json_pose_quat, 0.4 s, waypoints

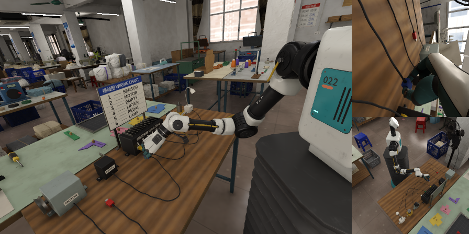R 536 -361 65, 53 -33 -78, 52 85 0, 7, tips 15 30 124, 16 59 125, 7 45 63, -10 42 56, -22 41 51. Base. Camera 387 272 563, -1 -90 -43, -99 6 -9
{"arm": {"position": [0.536, -0.361, 0.065], "rotation": [0.317, 0.256, 0.909, -0.090], "gripper": 0.007, "thumb": [0.015, 0.030, 0.124], "index": [0.016, 0.059, 0.125], "middle": [0.007, 0.045, 0.063], "ring": [-0.010, 0.042, 0.056], "little": [-0.022, 0.041, 0.051]}, "base": [0.000, 0.000, 0.000]}

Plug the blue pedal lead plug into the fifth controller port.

{"arm": {"position": [0.487, -0.444, 0.068], "rotation": [0.316, 0.275, 0.903, -0.090], "gripper": 0.000, "thumb": [0.017, 0.049, 0.118], "index": [0.019, 0.041, 0.118], "ring": [-0.010, 0.043, 0.056], "little": [-0.021, 0.041, 0.051]}}
